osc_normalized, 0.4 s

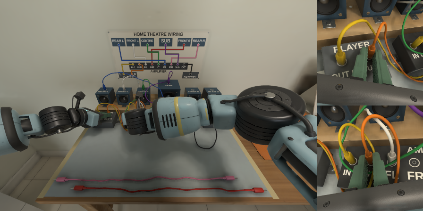R 655 108 57, 80 20 -57, 23 -97 0, 11. L 655 255 57, 75 -37 -54, -43 -90 1, 11. Base. Head 0 37. Camera 230 0 429, 80 0 -60, 0 -100 0

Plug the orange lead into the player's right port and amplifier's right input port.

[0.003, 0.000, 0.007, 0.002, -0.004, 0.004, 0.53, -0.004, 0.005, 0.007, -0.001, -0.005, -0.002, 0.62, 0.000, 0.000, 0.000, 0.000, 0.000]
